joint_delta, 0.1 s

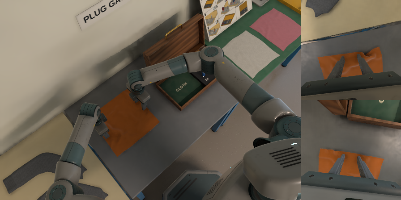R joints 77 20 -91 82 -102 83 -25, 657 -72 24, 0 -1 -100, -100 2 0, 50. L joints 76 30 -88 84 -101 83 -41, 671 170 25, -1 -1 -100, 100 -9 -1, 51. Torso joints 711. Base. Camera 200 233 1176, 34 -28 -90, -68 -73 -3

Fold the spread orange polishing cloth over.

R489498495494490488498500 L489497496492491488497500 B500500500
